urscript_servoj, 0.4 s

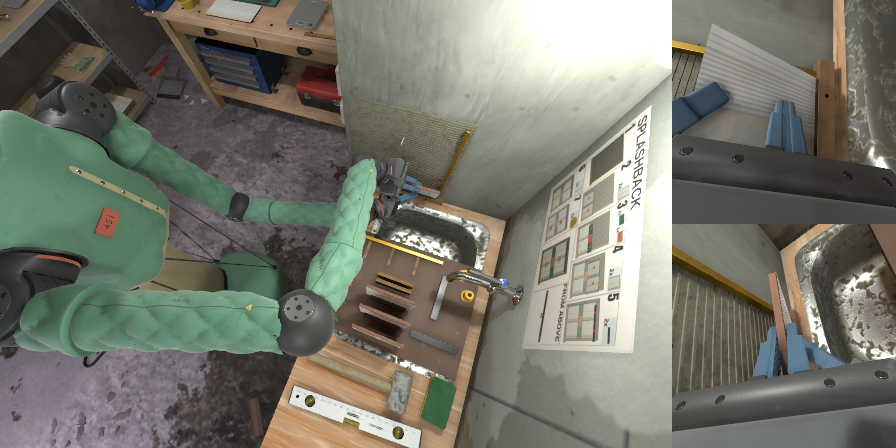R joints 89 13 -112 84 34 -70 -47, 961 68 169, 78 -13 -61, -45 -80 -39, 9. L joints 20 -6 -18 85 -60 -41 147, 962 74 96, 96 27 -11, -10 -3 -99, 0. Torso joints 866. Base. Camera 735 -379 1053, -5 38 -93, 99 -12 -10
servoj([1.5506, 0.2260, -1.9517, 1.4740, 0.5964, -1.2248, -0.8206]) # right
rq_move(235) # right
servoj([0.3530, -0.1065, -0.3063, 1.4825, -1.0456, -0.7090, 2.5716]) # left
rq_move(255) # left
set_torso([0.866])
set_base([0.000, 0.000, 0.0000])

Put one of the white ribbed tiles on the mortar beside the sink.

servoj([1.5530, 0.2316, -1.9519, 1.4867, 0.5875, -1.2290, -0.8127]) # right
rq_move(255) # right
servoj([0.3484, -0.1148, -0.3097, 1.4858, -1.0551, -0.7133, 2.5723]) # left
set_base([0.000, 0.000, -0.0001])
